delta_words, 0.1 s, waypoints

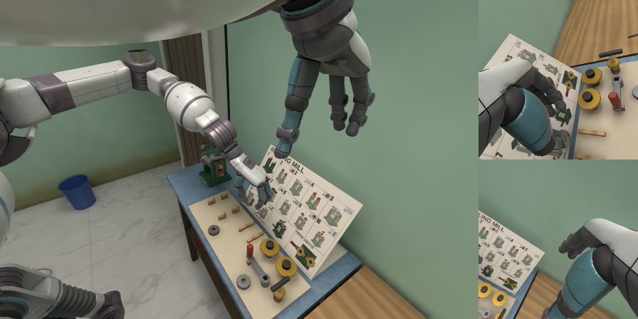R 121 155 302, 0 100 0, 83 0 55, 119, tips 21 -14 152, 30 130 154, 6 130 155. L 39 532 541, 3 100 -2, -90 4 44, 34, tips 21 -31 153, 34 -85 155, 9 -85 154. Camera 721, -1 56 83, 100 1 0

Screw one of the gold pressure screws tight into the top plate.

R near 1 tipaway 0t500500500 L right 28 down 13 near 50 ccw 7 tipright 1 close 1t500500501
